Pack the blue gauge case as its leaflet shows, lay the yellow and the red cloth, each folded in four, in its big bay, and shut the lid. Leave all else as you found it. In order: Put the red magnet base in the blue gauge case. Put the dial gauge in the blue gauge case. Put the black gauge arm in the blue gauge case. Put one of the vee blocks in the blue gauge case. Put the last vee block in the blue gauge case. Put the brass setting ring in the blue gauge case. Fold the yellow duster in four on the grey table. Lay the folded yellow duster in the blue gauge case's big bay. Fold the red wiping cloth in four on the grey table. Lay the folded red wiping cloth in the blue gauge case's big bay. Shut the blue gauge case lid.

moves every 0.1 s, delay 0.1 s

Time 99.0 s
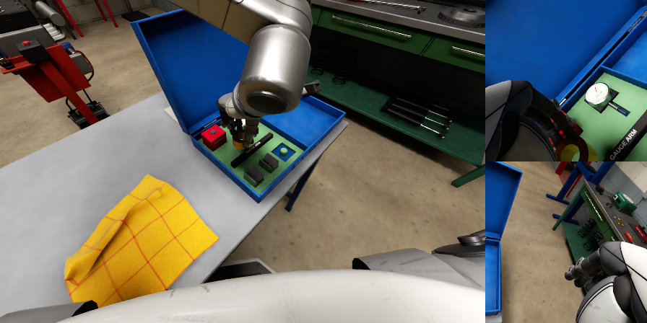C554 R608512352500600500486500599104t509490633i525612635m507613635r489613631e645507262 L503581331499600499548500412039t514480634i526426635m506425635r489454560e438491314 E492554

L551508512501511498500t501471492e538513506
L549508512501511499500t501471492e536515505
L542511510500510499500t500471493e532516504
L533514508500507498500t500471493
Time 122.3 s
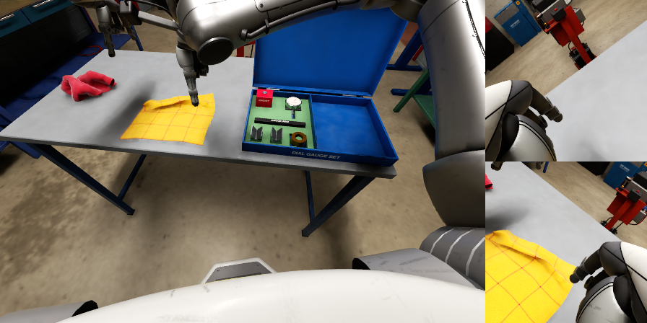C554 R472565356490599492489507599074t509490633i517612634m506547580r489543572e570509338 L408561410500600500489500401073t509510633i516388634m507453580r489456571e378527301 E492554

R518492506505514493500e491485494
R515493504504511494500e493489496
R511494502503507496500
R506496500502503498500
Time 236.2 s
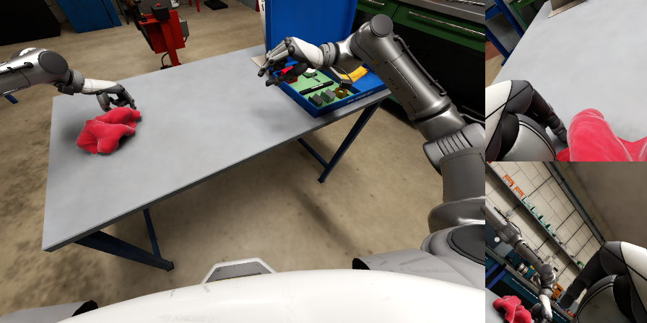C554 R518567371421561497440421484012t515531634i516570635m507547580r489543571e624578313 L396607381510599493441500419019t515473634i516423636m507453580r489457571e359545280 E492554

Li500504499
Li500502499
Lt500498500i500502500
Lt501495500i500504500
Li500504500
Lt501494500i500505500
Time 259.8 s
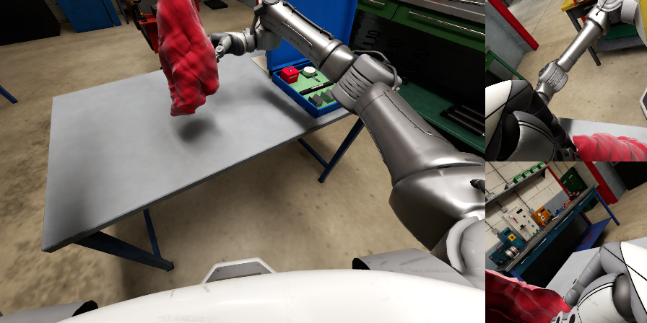C554 R471566392443527422419500559000t517542635i518555636m507547571r489544563e570557344 L469502369490599503406489531000t517456635i518442636m507452568r489454560e420496313 E492554

R501499498t505540480m500501498r500501499 Lt505462480
Rt505540480m500501498r500502499 Lt505462480
R501499498t505540480 Lt505462480
Rt505540480 Lt505462480
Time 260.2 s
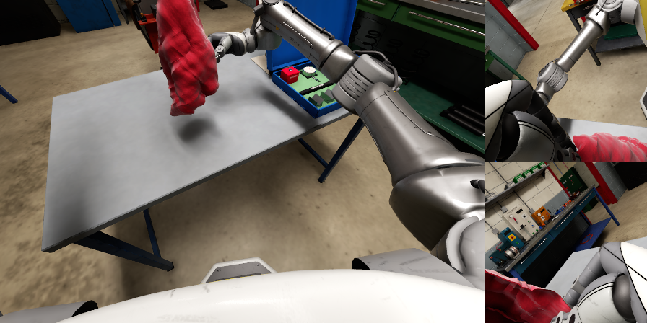C554 R472566392443527422419500559000t517542635i518555636m507548568r489546560e570557344 L469502369490599503406489531000t517456635i518442636m507452568r489454560e420496313 E492554

Rt505540480 Lt505462480
Rt505540480 Lt505462480
R501498500501500499500t505540480 L500500499t505462480
R505497503503501498500t505540480 L499501501500498500500t505462480
R511494508505502496500t505540480 L497503504500496500500t505462480
R518491515509504493500t505540480e502481502 L495506507500493499500t505462480
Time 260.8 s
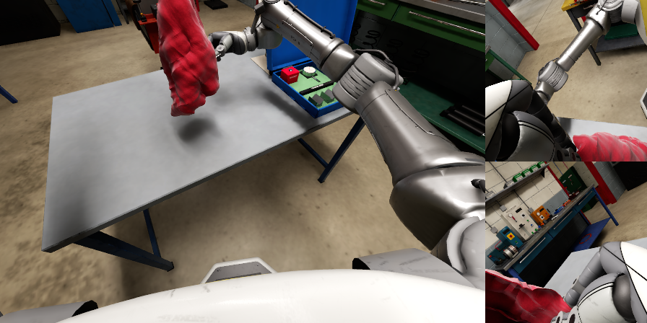C554 R473566393443529423419500559000t517542635i518555636m507548567r489547560e570556344 L469503369490599503405490530000t517456635i518442636m507452568r489454560e420496313 E492554

R524487522512505490500t505540480e503472501 L492509511500490498500t505462480
R529482526515506487500t505540480e502467502 L490512515500487498500t505462480
R532478529518507485500t505540480e502465500 L489513517500485498500t505462480
R532475529519508483500t505540479e501463499 L489514519500484498500t505462480
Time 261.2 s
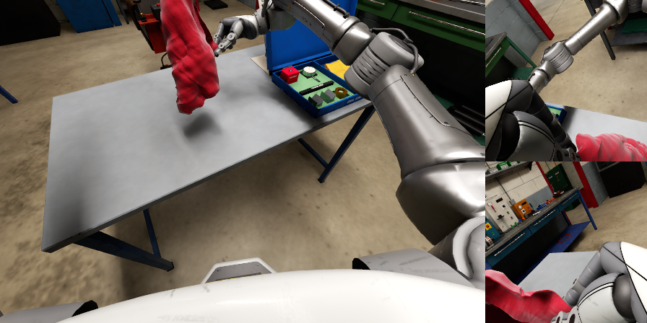C554 R482562403444549434424501565000t517541635i519555636m507548567r489547560e574545344 L466507375492600501402492516000t517456635i518442636m507452568r489454560e417498313 E492554

R530472527518509481500t505540480 L489514519501484498500t505461480
R528470525518509481500t505540480 L488514519501484498500t505461480
R524468523518508480500t505540480 L488515519501484498500t505462480e493508501
R520465521517508479500t505540480 L488515520501483498500t505462480e493507501
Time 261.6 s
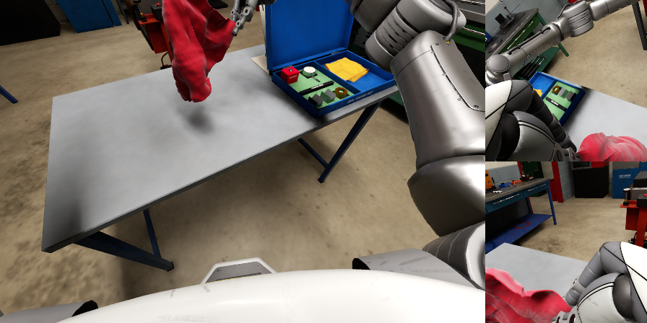C554 R496552417454578457433501574000t517542635i519555636m507548567r489547560e576529342 L461513384494600499400494492000t517456635i518442636m507452568r489454560e412503314 E492554

R516463518517508479500t505540480 L488514520501483498500t505462480
R511461514516508479500t505540480 L488514519501484498500t505462480
R507462510515508479500t505540480 L489514518502485498500t505462480
R503466507513507481500t505540480 L491512516502486498500t505462480
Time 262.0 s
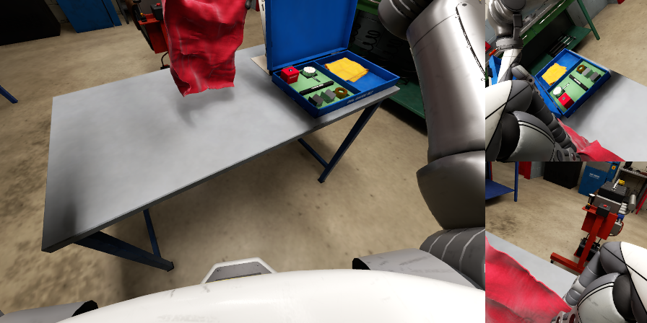C554 R505537427477596483442500582000t517542635i519555636m507548567r489547560e571514340 L456520393497600498405497468000t517456635i518442636m507452568r489454560e408506314 E492554

R501472504510506485500t505539480 L492510512501489498500t505461480
R500481502507504489500t505539480 L495506508501492499500t505461480
R500489500504502494500t505540480e482492498 L498503504501495500500t505461480
R500495499502501497500t505540480e487496499 Lt505462480
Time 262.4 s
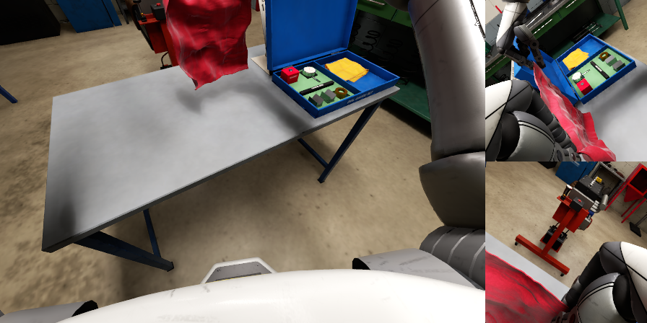C554 R507526431498600499450500586000t517542635i519555636m507548567r489547560e563505337 L453525399500600499412500452000t517456635i518442636m507452568r489454560e406509314 E492554

R500498498t505539480 Lt505462480
R500500498500500500500t505539480 Lt505461480
Rt505540480 Lt505461480
Rt505540480 Lt505461480
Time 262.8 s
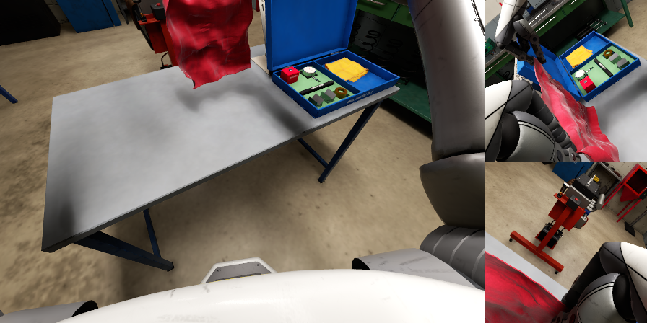C554 R507524431500600500450500587000t517542635i519555636m507548567r489547560e561503336 L452525400500600500413500450000t517456635i518442636m507452568r489454560e405509313 E492554

Rt505539480 Lt505462480
Rt505539480 Lt505462480
R501500497t505540480 L502499498t505461480
Rt505540480 Lt505461480
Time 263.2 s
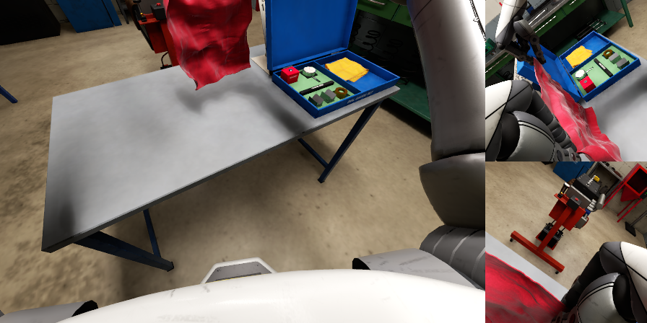C554 R507525431500600500450500587000t517542635i519555636m507548567r489547560e561503336 L452525400500600500413500451000t517456635i518442636m507452568r489454560e405509313 E492554

R501500497t505539480 Lt505461480
Rt505539480 Lt505462480
Rt505540480 Lt505462480
Rt505540480 Lt505461480
